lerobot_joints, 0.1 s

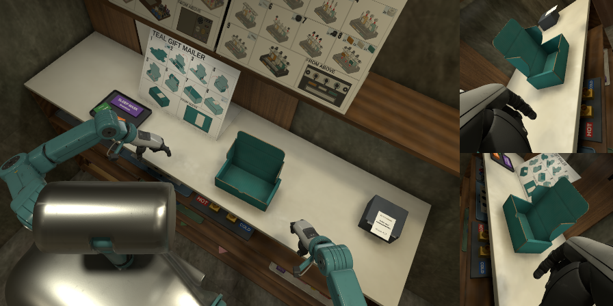R joints 37 76 -42 124 76 -48 -3, 418 -273 932, 3 3 -100, 71 71 4, 33, tips 15 14 125, 15 80 125, 6 43 74. L joints 15 57 -9 124 69 -70 -11, 418 270 932, 2 -2 -100, -71 71 -3, 54, tips 15 1 125, 15 -94 126, 6 -44 75. Torso joints 312. Base. Camera 11 -234 1945, 47 25 -85, 53 -84 5
{"right_j1.pos": 36.7, "right_j2.pos": 76.3, "right_j3.pos": -41.8, "right_j4.pos": 124.1, "right_j5.pos": 75.9, "right_j6.pos": -48.3, "right_j7.pos": -3.3, "right_grip.pos": 34, "right_thumb_x.pos": 15.3, "right_thumb_y.pos": 13.9, "right_thumb_z.pos": 124.6, "right_index_x.pos": 15.2, "right_index_y.pos": 80.0, "right_index_z.pos": 125.1, "right_middle_x.pos": 6.1, "right_middle_y.pos": 43.4, "right_middle_z.pos": 74.0, "left_j1.pos": 14.7, "left_j2.pos": 57.1, "left_j3.pos": -8.6, "left_j4.pos": 124.3, "left_j5.pos": 69.4, "left_j6.pos": -69.7, "left_j7.pos": -10.6, "left_grip.pos": 57, "left_thumb_x.pos": 15.1, "left_thumb_y.pos": 0.8, "left_thumb_z.pos": 124.5, "left_index_x.pos": 15.0, "left_index_y.pos": -93.8, "left_index_z.pos": 125.5, "left_middle_x.pos": 6.4, "left_middle_y.pos": -43.6, "left_middle_z.pos": 74.7, "t1.pos": 312.4, "forward.pos": 0.0, "left.pos": 0.0, "turn_left.pos": 0.0}

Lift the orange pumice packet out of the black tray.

{"right_j1.pos": 36.9, "right_j2.pos": 76.1, "right_j3.pos": -41.9, "right_j4.pos": 124.1, "right_j5.pos": 75.6, "right_j6.pos": -48.7, "right_j7.pos": -3.0, "right_grip.pos": 34, "right_thumb_x.pos": 15.3, "right_thumb_y.pos": 13.2, "right_thumb_z.pos": 124.7, "right_index_x.pos": 15.4, "right_index_y.pos": 80.5, "right_index_z.pos": 125.0, "right_middle_x.pos": 6.1, "right_middle_y.pos": 43.4, "right_middle_z.pos": 73.5, "left_j1.pos": 14.7, "left_j2.pos": 57.1, "left_j3.pos": -8.6, "left_j4.pos": 124.0, "left_j5.pos": 69.6, "left_j6.pos": -69.6, "left_j7.pos": -10.9, "left_grip.pos": 57, "left_thumb_x.pos": 15.1, "left_thumb_y.pos": 0.7, "left_thumb_z.pos": 124.5, "left_index_x.pos": 15.1, "left_index_y.pos": -93.5, "left_index_z.pos": 125.4, "left_middle_x.pos": 6.7, "left_middle_y.pos": -43.6, "left_middle_z.pos": 73.9, "t1.pos": 312.4, "forward.pos": 6.4, "left.pos": 45.6, "turn_left.pos": -0.1}
